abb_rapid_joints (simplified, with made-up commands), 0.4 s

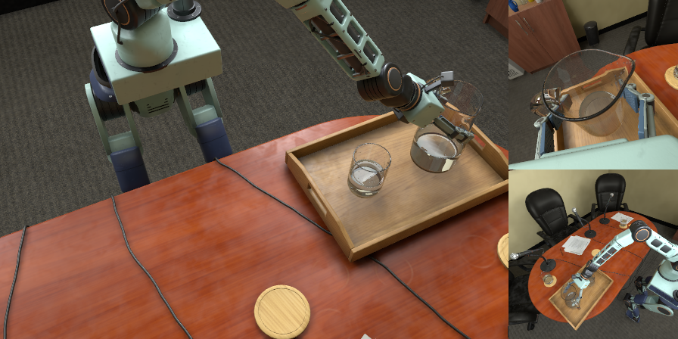R joints -31 51 15 89 88 23 55, 476 582 145, 11 78 -62, 99 -14 0, 104. Torso joints 327. Camera 982 -140 969, -55 24 -80, 41 91 -1
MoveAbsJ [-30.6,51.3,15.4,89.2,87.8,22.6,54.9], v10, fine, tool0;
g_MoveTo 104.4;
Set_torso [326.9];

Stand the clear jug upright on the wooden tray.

MoveAbsJ [-30.4,50.4,15.2,89.9,86.9,23.0,56.3], v20, fine, tool0;
g_MoveTo 94.9;
